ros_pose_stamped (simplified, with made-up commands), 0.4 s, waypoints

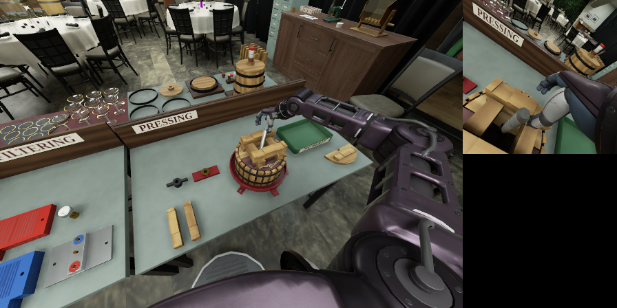R 565 -269 1003, -3 17 -98, 99 16 0, 56, tips 13 5 105, 20 73 105, 6 74 105, -8 34 56, -18 33 50. Base. Head -14 52. Camera 124 -22 1446, 60 -15 -78, -25 -97 0
pose: {position: {x: 0.5647, y: -0.2690, z: 1.0031}, orientation: {x: -0.646, y: -0.758, z: -0.057, w: 0.066}}
gripper: {position: 0.0559}
thumb: {thumb_x: 0.0127, thumb_y: 0.0051, thumb_z: 0.1046}
index: {index_x: 0.0199, index_y: 0.0733, index_z: 0.1053}
middle: {middle_x: 0.0058, middle_y: 0.0738, middle_z: 0.1052}
ring: {ring_x: -0.0083, ring_y: 0.0340, ring_z: 0.0557}
little: {little_x: -0.0177, little_y: 0.0329, little_z: 0.0502}
base: {forward: 0.0000, left: 0.0000, turn_left: 0.000}
head: {pan: -0.251, tilt: 0.901}

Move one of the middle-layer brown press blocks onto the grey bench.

pose: {position: {x: 0.5642, y: -0.2710, z: 0.9750}, orientation: {x: -0.646, y: -0.758, z: -0.057, w: 0.066}}
gripper: {position: 0.0446}
thumb: {thumb_x: 0.0128, thumb_y: 0.0111, thumb_z: 0.1046}
index: {index_x: 0.0199, index_y: 0.0663, index_z: 0.1054}
middle: {middle_x: 0.0054, middle_y: 0.0668, middle_z: 0.1052}
ring: {ring_x: -0.0083, ring_y: 0.0341, ring_z: 0.0557}
little: {little_x: -0.0175, little_y: 0.0328, little_z: 0.0502}
base: {forward: 0.0000, left: 0.0001, turn_left: 0.000}
